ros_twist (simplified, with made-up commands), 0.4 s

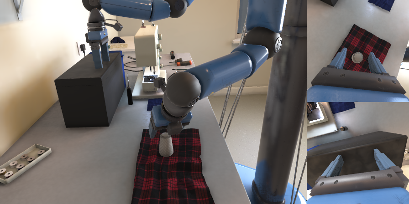R 606 1 218, 0 0 -100, 0 100 0, 94. L 351 307 81, 23 -55 -80, -94 -34 -4, 66. Camera 312 901 449, 10 -90 -42, -99 -8 -6

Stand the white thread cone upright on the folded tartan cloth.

right_twist: {linear: {x: 0.000, y: 0.000, z: 0.000}, angular: {x: 0.00, y: 0.00, z: 0.00}}
right_gripper: {position: 0.094}
left_twist: {linear: {x: 0.079, y: 0.060, z: 0.168}, angular: {x: 0.06, y: -0.13, z: 0.04}}
left_gripper: {position: 0.066}
